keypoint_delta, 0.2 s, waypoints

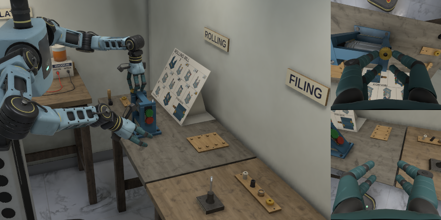R -89 704 1229, 61 64 47, 61 0 -79, 47, tips 19 -31 131, 19 32 131, -19 31 131, -19 -31 131. L -139 694 1675, 0 100 0, -51 0 86, 25, tips 19 20 131, 19 -22 131, -19 -15 131, -19 16 131. Base. Camera 1681, 0 44 90, 100 0 0

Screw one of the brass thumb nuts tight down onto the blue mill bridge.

R500500500498500503503500496t500500500i500500500m500500500r500500500 L503501489525499488476499513t500482493i500526489m500521489r500478489 B500500500
